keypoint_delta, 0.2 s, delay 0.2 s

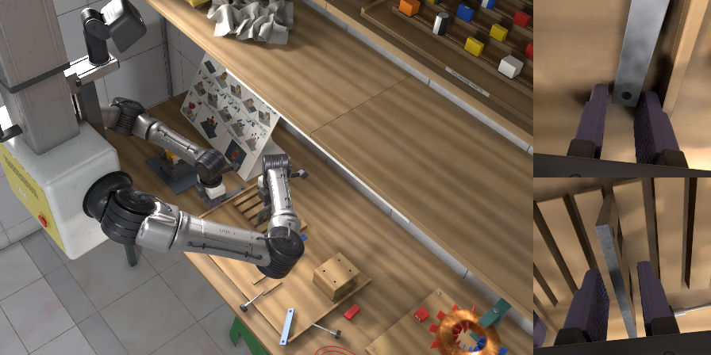R 69 1462 1197, 0 100 0, 63 0 -78, 28. L -123 1531 1263, 0 100 0, 53 0 -85, 26. Base. Camera 1544, 3 74 67, 100 -3 0

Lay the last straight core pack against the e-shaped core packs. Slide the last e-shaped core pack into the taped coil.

R500500500517500478482500522 L500500500486500522513499478 B500500500
